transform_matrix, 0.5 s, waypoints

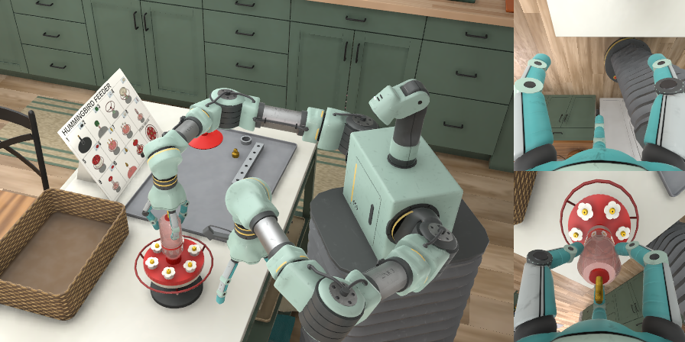R 574 -143 243, 0 0 -100, -93 36 0, 51, tips 0 -34 146, 29 17 146, -29 17 146. L 429 144 324, 0 0 -100, 0 -100 0, 142, tips 0 82 147, 71 -41 147, -71 -41 147. Base. Camera 633 1031 1362, -19 -76 -63, -97 23 1
right matrix: -0.359 -0.933 0.001 0.574 -0.933 0.359 0.003 -0.143 -0.003 0.000 -1.000 0.243; gripper: 0.051; thumb: 0.000 -0.034 0.146; index: 0.029 0.017 0.146; middle: -0.029 0.017 0.146
left matrix: 1.000 0.001 -0.002 0.429 0.001 -1.000 0.000 0.144 -0.002 0.000 -1.000 0.324; gripper: 0.142; thumb: 0.000 0.082 0.147; index: 0.071 -0.041 0.147; middle: -0.071 -0.041 0.147
base: 0.000 0.000 0.000

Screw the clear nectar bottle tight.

right matrix: -0.996 -0.093 0.000 0.574 -0.093 0.996 0.000 -0.143 0.000 0.000 -1.000 0.242; gripper: 0.037; thumb: 0.000 -0.020 0.141; index: 0.010 0.006 0.138; middle: -0.010 0.005 0.138
left matrix: 1.000 0.000 -0.003 0.429 0.001 -1.000 0.001 0.144 -0.003 -0.001 -1.000 0.324
